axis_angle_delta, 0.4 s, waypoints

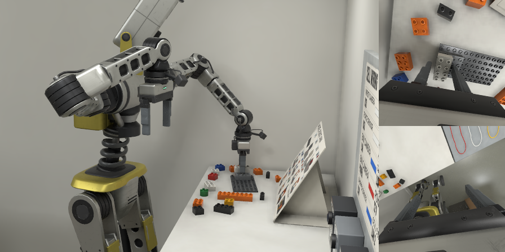R 270 -240 370, 0 0 -100, 0 -100 0, 110. L 269 528 47, 0 1 -100, 39 -92 -1, 50. Base. Camera 934 -1533 687, -39 89 -21, 91 40 1

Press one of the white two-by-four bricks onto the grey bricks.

right position: 0.0 0.0 -0.1
left position: 0.0 0.0 1.4; rotation: -0.37 0.78 -0.50 0.5
base: -0.1 0.0 0.0
